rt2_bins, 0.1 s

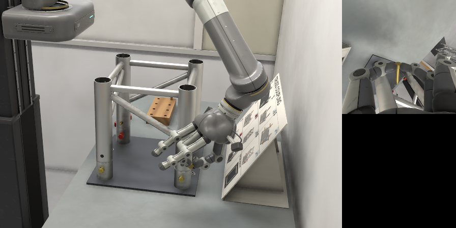R 546 -282 147, -48 -10 -87, -70 -56 45, 7, tips 0 -18 158, 30 105 172, 0 12 161, -30 95 176. Base. Camera 629 -1359 775, -12 91 -41, 99 15 4

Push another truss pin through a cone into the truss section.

0 125 124 126 124 129 115 255 128 128 128 128 128 128 128 128 128 128 128 128 128 128 128
